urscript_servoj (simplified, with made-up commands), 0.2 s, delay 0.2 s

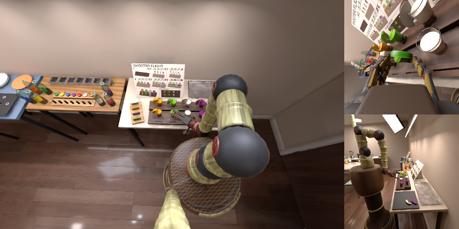R joints 33 -1 96 90 131 62 -123, 438 -40 100, 80 28 -53, -29 -60 -75, 69. Torso joints 429. Camera 32 167 1039, 41 -16 -90, -37 -93 0
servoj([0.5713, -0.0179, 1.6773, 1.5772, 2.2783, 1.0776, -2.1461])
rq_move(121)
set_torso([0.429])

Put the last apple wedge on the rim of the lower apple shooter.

servoj([0.5668, 0.0062, 1.6808, 1.5582, 2.2852, 1.0826, -2.1526])
rq_move(124)
